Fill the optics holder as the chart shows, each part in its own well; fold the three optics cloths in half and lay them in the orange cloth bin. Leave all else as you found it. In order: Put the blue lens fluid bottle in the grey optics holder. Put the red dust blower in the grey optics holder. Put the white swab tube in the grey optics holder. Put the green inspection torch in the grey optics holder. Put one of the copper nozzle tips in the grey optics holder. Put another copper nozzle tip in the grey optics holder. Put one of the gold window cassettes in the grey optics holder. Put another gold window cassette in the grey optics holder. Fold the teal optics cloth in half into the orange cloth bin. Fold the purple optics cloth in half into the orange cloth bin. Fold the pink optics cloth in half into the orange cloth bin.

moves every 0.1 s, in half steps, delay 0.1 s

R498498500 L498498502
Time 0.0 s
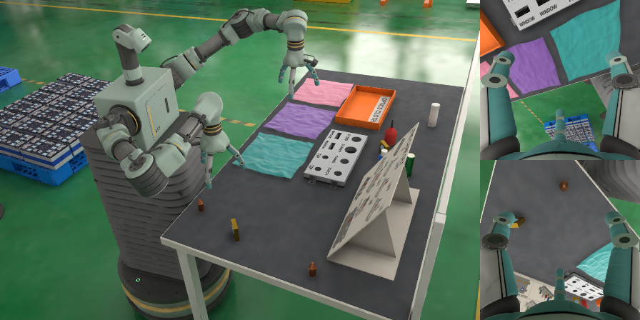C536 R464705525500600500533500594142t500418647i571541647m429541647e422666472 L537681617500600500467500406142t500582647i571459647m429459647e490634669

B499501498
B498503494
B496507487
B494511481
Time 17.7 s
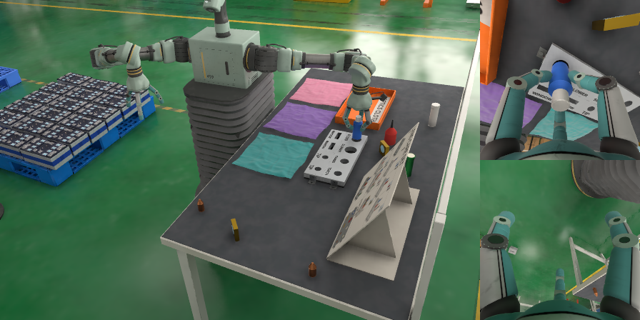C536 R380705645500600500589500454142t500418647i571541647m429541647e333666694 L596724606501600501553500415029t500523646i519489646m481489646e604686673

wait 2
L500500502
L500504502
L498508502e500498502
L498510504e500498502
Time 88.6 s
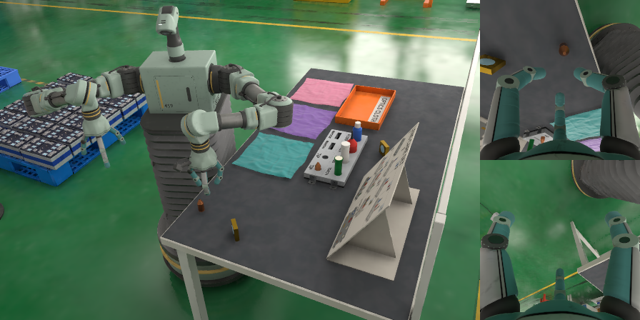C536 R359705564500600500599500483142t500418647i571541647m429541647e300666596 L449723525501600500412501547052t500534647i529483647m471483647e511673552

L476572492
L492566500
L498550502
L500536502
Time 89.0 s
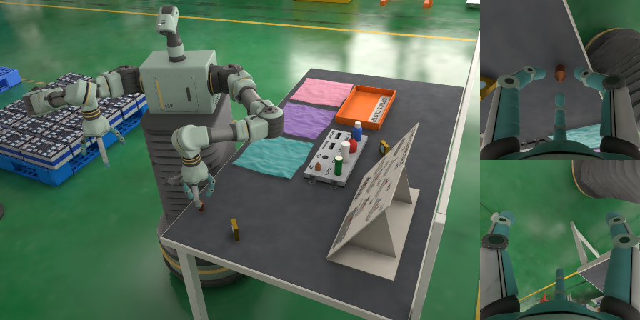C536 R359705564500600500599500483142t500418647i571541647m429541647e300666596 L444734524501600500412501547052t500534647i529483647m471483647e509680551

L500522502
hold
hold
hold
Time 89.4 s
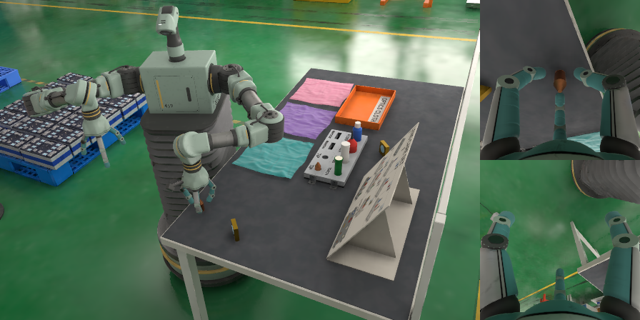C536 R359705564500600500599500483142t500418647i571541647m429541647e300666596 L444738524500600500412501547052t500534647i529483647m471483647e509682551

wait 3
L502498502
hold
hold
L502496502t500495500i495503500m505503500
hold
Lt500495500
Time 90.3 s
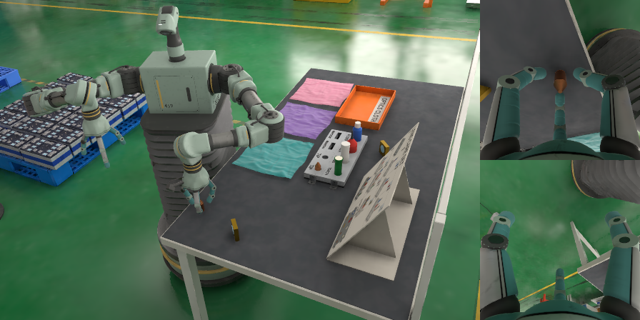C536 R359705564500600500599500483142t500418647i571541647m429541647e300666596 L444738524500600500412501547045t500530647i526485647m474485647e509682552

Lt500495500i495503500m505503500
Lt500495500i495503500m505503500
Lt500495500i495503500m505503500
Lt500495500i495503500m505503500
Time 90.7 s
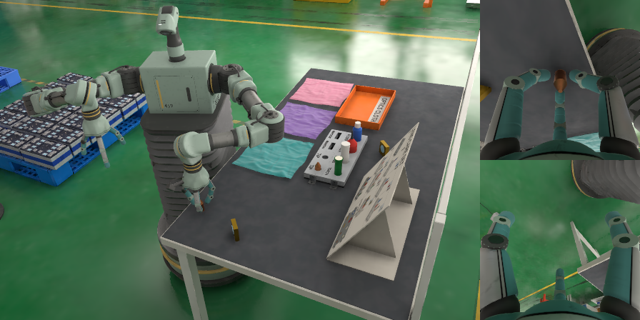C536 R359705564500600500599500483142t500418647i571541647m429541647e300666596 L444738524500600500412501547033t500524647i521488647m479488647e509682552

Lt500495500i495503500m505503500
Lt500495500i495503500m505503500
Lt500495500i495503500m505503500
Lt500495500i495503500m505503500
